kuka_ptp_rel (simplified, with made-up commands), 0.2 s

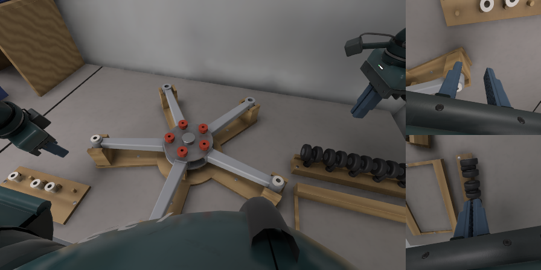R joints 103 44 -98 86 -79 92 -54, 515 -244 236, -2 1 -100, 100 9 -2, 3. L joints 106 114 -109 131 75 -77 -1, 290 455 145, 26 4 -97, 32 94 12, 36. Torso joints 406. Base. Head 15 49. Camera 104 20 531, 63 17 -76, 26 -97 0

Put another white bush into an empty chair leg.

R: PTP_REL {A1 -0.10, A2 0.03, A3 -0.06, A4 0.17, A5 -0.10, A6 -0.16, A7 0.13}
R: GRIP(6.5)
L: PTP_REL {A1 1.69, A2 15.57, A3 -2.77, A4 2.77, A5 -4.66, A6 6.91, A7 4.47}
SET_torso({t1 1.6})
